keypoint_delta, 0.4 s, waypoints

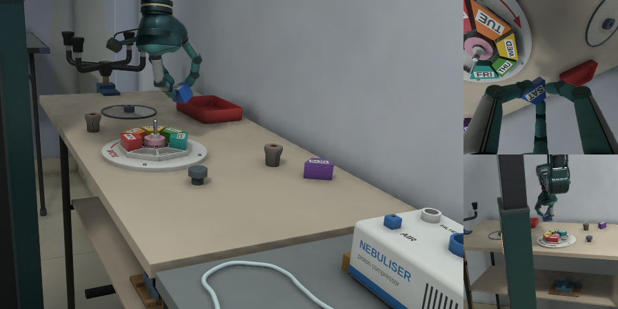R -105 214 1097, 22 89 41, 25 -46 85, 30, tips 0 -25 153, 15 9 150, -24 14 153. Base. Camera 338, 2 31 95, 100 -5 0

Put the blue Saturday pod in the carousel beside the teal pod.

R512492459493504478452530463t500505497i501501500m508496497
